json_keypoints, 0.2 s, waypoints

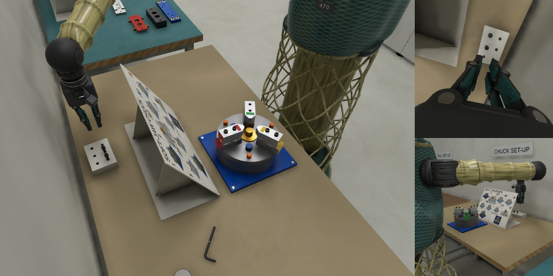R 877 -415 158, 0 1 -100, 89 -46 -1, 18. Base. Camera 1197 246 832, -53 -37 -76, -58 81 1
{"arm": {"points": [877.4, -415.9, 278.0, 860.0, -405.9, 158.2, 893.7, -423.2, 157.9]}, "base": [0.0, 0.0, 0.000]}

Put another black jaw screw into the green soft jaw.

{"arm": {"points": [877.9, -415.3, 237.3, 861.0, -406.4, 117.3, 895.1, -423.1, 117.3]}}
